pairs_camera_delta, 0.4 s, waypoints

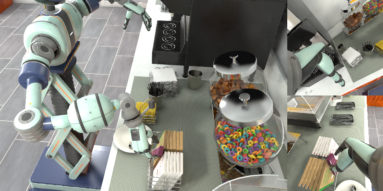R 44 196 1043, 54 42 73, -14 90 -42, 24, tips 15 20 124, 15 74 125, 6 43 71, -10 40 63. L -33 -332 1389, 1 77 64, -99 -6 9, 96, tips 15 12 123, 21 -106 124, 4 -106 125, -13 -107 122. Camera 947, 0 -77 -64

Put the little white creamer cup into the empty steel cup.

R: grip=+6 thumb thumb_x=+0 thumb_y=-3 thumb_z=+0 index index_x=+0 index_y=+3 index_z=+0 middle middle_x=+0 middle_y=+1 middle_z=+3 ring ring_x=+0 ring_y=+0 ring_z=+3 | L: position x=+0 y=+0 z=+0
